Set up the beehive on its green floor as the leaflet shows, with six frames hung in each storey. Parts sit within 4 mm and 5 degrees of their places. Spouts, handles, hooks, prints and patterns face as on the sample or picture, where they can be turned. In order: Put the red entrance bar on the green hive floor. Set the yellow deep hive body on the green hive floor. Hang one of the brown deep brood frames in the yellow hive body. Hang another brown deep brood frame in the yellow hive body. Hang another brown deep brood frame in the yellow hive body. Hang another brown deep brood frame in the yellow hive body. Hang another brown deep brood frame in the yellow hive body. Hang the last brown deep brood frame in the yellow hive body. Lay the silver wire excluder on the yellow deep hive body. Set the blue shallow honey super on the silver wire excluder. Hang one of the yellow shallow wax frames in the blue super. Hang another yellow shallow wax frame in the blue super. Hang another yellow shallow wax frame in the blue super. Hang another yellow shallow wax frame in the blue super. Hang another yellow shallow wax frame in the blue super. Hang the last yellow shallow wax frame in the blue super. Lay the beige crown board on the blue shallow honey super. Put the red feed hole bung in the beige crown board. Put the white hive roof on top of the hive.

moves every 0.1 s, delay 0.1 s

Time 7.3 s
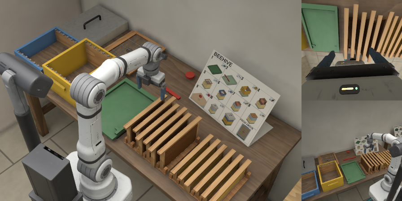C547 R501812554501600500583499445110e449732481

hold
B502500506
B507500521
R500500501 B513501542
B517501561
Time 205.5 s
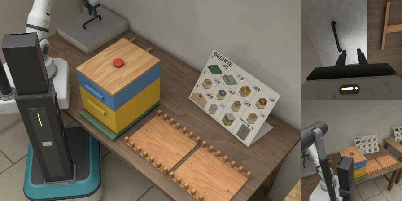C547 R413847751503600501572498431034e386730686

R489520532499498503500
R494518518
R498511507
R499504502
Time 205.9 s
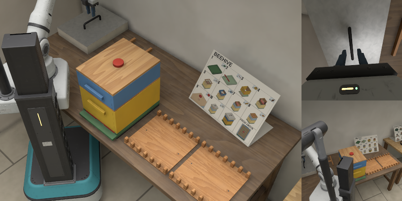C547 R408855763500600500574499433034e386739694

hold
hold
R502512499
R502524498
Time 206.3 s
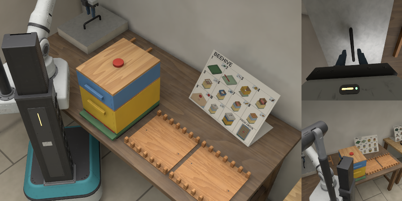C547 R408855763500600500574500433034e387740694

R502530498
R501526500
R500515500
R500506500
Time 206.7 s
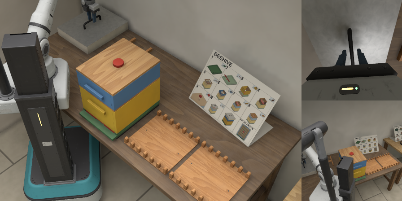C547 R409866763500600500574500433034e388746698

hold
R500499499500500500466
hold
hold
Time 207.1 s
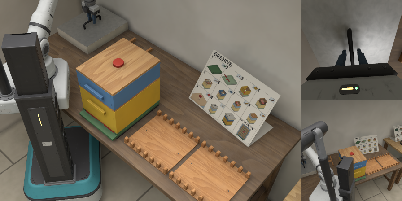C547 R409867763500600500574500433026e388746698

R500500500
hold
hold
R500498500
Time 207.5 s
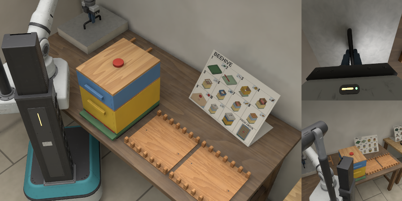C547 R409867763500600500574500433012e388746698

R500489500
R501478497
R505464486
R509454473
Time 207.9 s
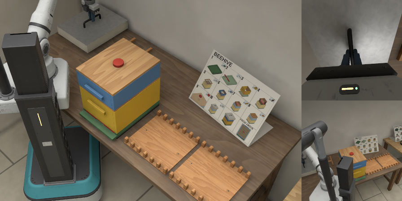C547 R409861761500600500574500433012e388741694

R512453463
R513456460
R513460458
R513459458
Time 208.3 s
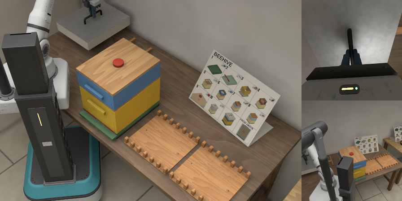C547 R415844745500600500574500433012e388725680

R513459457
R514459457
R514459457
R514459457
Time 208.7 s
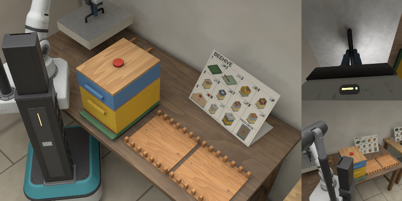C547 R420829728500600500574500433012e386713663

R514459458
R514459458
R514459458
R513459457
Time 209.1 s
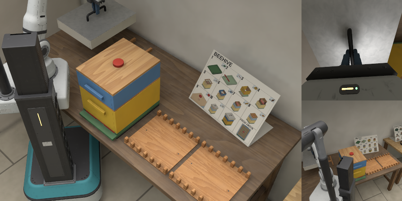C547 R426814710500600500574500433012e382705646

R513460458
R514460458
R514459458
R514459457
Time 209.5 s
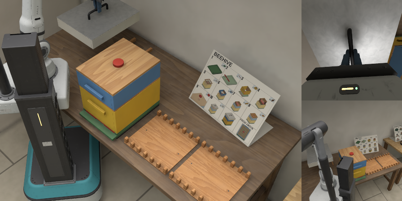C547 R431799693500600500574500433012e375701631

R514461457
R515463456
R516467453
R517471450
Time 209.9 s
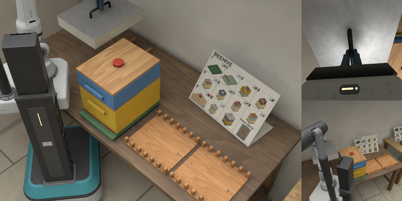C547 R437785675500600500574500433012e367699621

R517478448
R518484447
R518489446
R518491445
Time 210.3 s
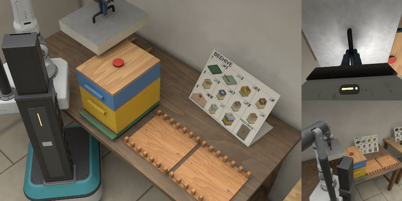C547 R444779654500600500574500433012e362699617

R518492445
R518494444
R519495444
R519496444
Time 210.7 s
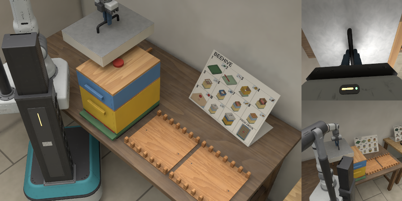C547 R451778631500600500574500433012e362699617

R519496445
R518497445
R518498447
R517499450
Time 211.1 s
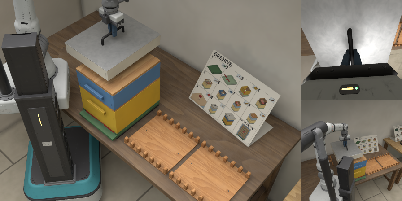C547 R458778609500600500574500433012e369699616

R513501461
R509502473
R505500487
hold
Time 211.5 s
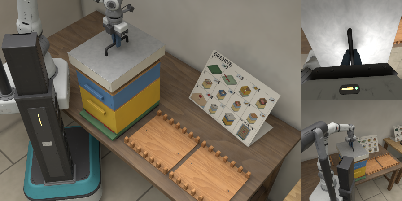C547 R462780597500600499574500433012e374699614

hold
hold
R500507500
R500518500
R499524500
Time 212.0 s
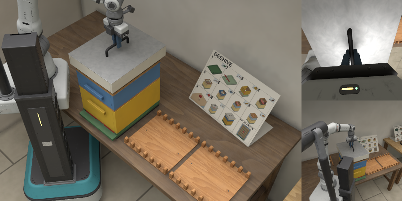C547 R463783597500600499574500433012e375700614

R499521500
R499519500
R499516500
R499509500
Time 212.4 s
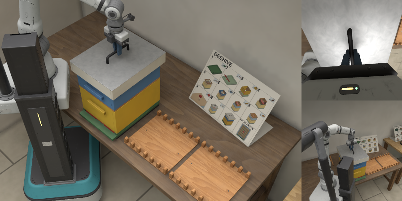C547 R463793597500600499574500433012e378700614

R500504500500500501522
hold
hold
R499501500500500500500
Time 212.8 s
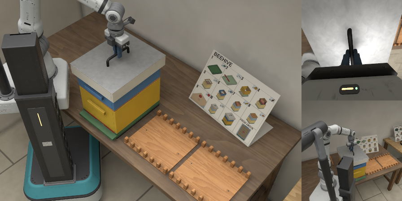C547 R463795597499600499574500433020e379700613

hold
hold
hold
hold
R500490500
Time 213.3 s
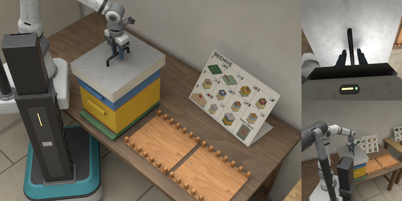C547 R462795597500600499574500433034e379700613

R500480500
R500466500
R500458500500500500540
R500454500500500500540
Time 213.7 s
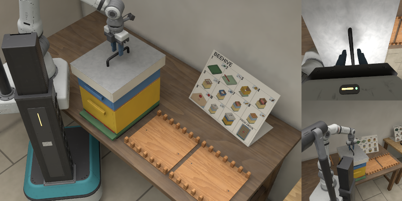C547 R462785597500600499574500433034e375700614

R500457500500500500540
R500466500500500500537
R500476500
R500488500
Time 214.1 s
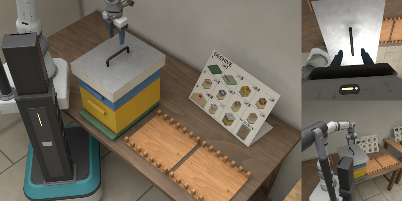C547 R462770597500600499574500433066e372699615

hold
hold
hold
hold
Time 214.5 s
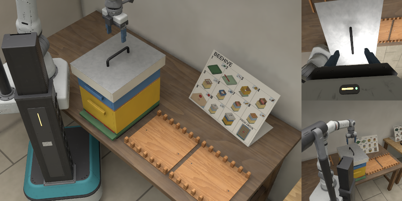C547 R462768597500600499574500433080e372699615

hold
hold
hold
hold
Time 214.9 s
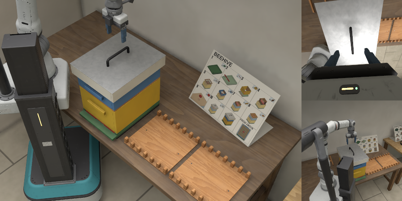C547 R462768597500600499574500433080e372699615

hold
hold
hold
hold
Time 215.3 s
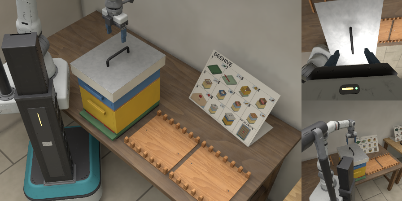C547 R462768597500600499574500433080e372699615

done
